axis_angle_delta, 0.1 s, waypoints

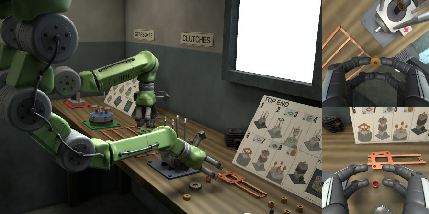R 636 -133 46, 82 2 -58, 2 -100 0, 27, tips 19 -22 130, 18 22 130, -18 22 131, -18 -22 130. L 519 152 141, 0 0 -100, -67 -74 0, 16, tips 19 16 130, 18 -16 130, -18 -6 130, -18 6 130. Base. Camera -103 -1066 548, 48 85 -23, 87 -49 1

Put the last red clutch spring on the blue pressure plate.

right position: 0.0 0.0 -1.6; rotation: -0.77 -0.06 -0.64 0.4; gripper: 2.6; thumb: 0.0 0.0 0.0; index: 0.0 0.0 0.0; middle: 0.0 0.0 -0.1; ring: 0.0 0.0 0.0
left position: 0.0 0.0 0.0; rotation: 0.07 0.27 0.96 0.8; gripper: 0.2; thumb: 0.0 -0.9 -0.5; index: 0.0 1.5 -0.8; middle: 0.0 1.3 -0.8; ring: 0.0 -1.3 -0.8
base: 0.0 -0.1 0.0
